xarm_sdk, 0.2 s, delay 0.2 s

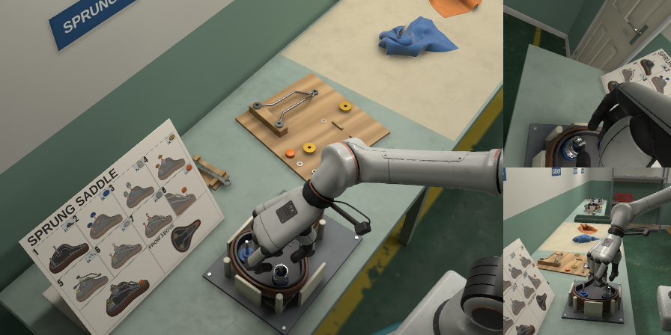R 427 235 123, 0 0 -100, 43 90 0, 23, tips 23 35 154, 24 98 157, 9 62 105, -14 58 93, -31 55 85. Base. Camera 9 748 1256, 44 -45 -77, -72 -70 -1
arm.set_servo_cartesian([426.9, 235.3, 122.8, -179.9, -0.2, 154.6])
arm.set_gripper_position(146)
arm.move_thumb(23.4, 35.3, 154.4)
arm.move_index(23.6, 98.0, 156.6)
arm.move_middle(8.6, 62.1, 105.1)
arm.move_ring(-13.8, 57.6, 92.8)
arm.move_little(-30.5, 55.3, 84.6)
base.move(0.0, 0.0, 0.0)

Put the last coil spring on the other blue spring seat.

arm.set_servo_cartesian([447.2, 187.9, 162.9, -179.6, -0.1, 143.3])
arm.set_gripper_position(147)
arm.move_thumb(23.3, 35.2, 154.4)
arm.move_index(23.4, 98.0, 156.6)
arm.move_middle(8.3, 61.8, 104.6)
arm.move_ring(-13.8, 57.8, 92.8)
arm.move_little(-30.5, 56.1, 84.3)
base.move(-0.2, 0.0, 0.0)
